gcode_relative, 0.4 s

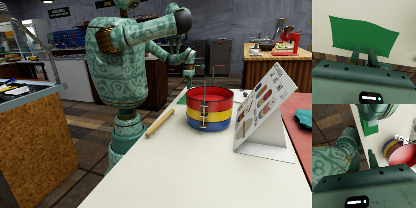R 324 64 321, 1 0 -100, 95 -30 1, 24. L 409 154 81, 0 0 -100, -29 -96 0, 24. Base. Camera 389 -1020 446, -17 91 -38, 99 15 -7

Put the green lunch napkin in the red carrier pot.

T2 G91 G1 X4.9 Y-0.8 Z-45.9 A0.0 B0.2 C0.3 S55.4
